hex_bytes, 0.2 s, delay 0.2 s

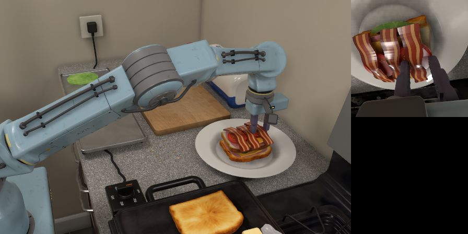R 218 555 849, 1 100 1, 94 -1 34, 28. Base. Camera 626, 1 52 85, 100 -1 0

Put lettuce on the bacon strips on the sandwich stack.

8E277272280080081E9C4800800800
